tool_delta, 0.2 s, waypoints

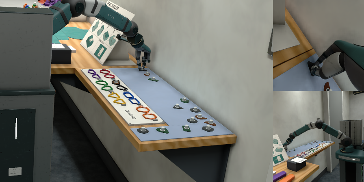R 96 633 2198, 3 100 3, 73 -4 68, 1, tips 15 35 124, 16 58 126, 7 44 71. Base. Camera 653, 4 33 94, 99 -11 0

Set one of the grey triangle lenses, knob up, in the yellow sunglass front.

R499499487500500500499t501509498i501492498m500500498 B500500500
